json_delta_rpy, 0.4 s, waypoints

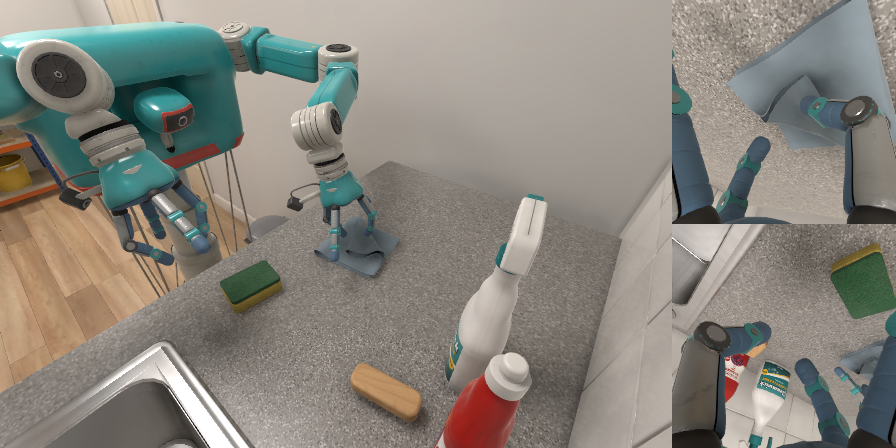R 520 -170 184, 41 8 -91, -1 100 8, 31, tips 0 -22 123, 96 0 108, 0 22 123, -96 0 109. L 580 119 67, 32 10 -94, -89 -32 -33, 37, tips 0 25 123, 95 0 110, 0 -25 123, -96 0 108. Camera 882 -263 454, -54 59 -60, 74 67 -2

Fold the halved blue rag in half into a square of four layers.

{"right": {"position": {"x": -0.1, "y": 0.1, "z": 0.0}, "thumb": {"thumb_x": 0.0, "thumb_y": -0.8, "thumb_z": 0.1}, "middle": {"middle_x": 0.0, "middle_y": -0.1, "middle_z": 0.0}, "ring": {"ring_x": -0.1, "ring_y": 0.0, "ring_z": -0.1}}, "left": {"position": {"x": -9.3, "y": -1.4, "z": -37.4}, "rotation": {"roll": 1.9, "pitch": -6.0, "yaw": -13.0}, "thumb": {"thumb_x": 0.0, "thumb_y": 0.3, "thumb_z": -0.3}, "index": {"index_x": 1.8, "index_y": 0.0, "index_z": -1.8}, "middle": {"middle_x": 0.0, "middle_y": 0.1, "middle_z": 0.0}, "ring": {"ring_x": -0.1, "ring_y": 0.0, "ring_z": -0.1}}}
